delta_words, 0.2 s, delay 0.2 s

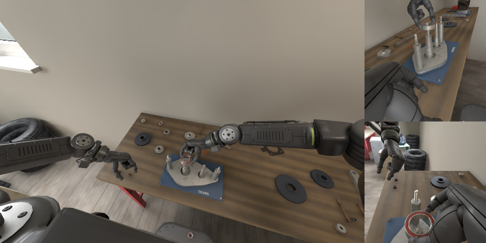R 19 474 245, -37 82 -43, -76 0 65, 24, tips 13 15 104, 12 66 105, 5 37 53, -9 36 47, -18 35 43. L -219 520 203, 29 82 -49, -86 0 -51, 28, tips 12 -11 105, 13 -67 106, 5 -36 62, -9 -34 56, -18 -33 50. Base. Camera 1431, 0 72 69, 100 0 0

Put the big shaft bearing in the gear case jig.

R down 45 tipaway 0 close 15t503527492i504472492m500500500r500500500l500500500 L close 1t500500500i500500500m500500500r500500500l500500500
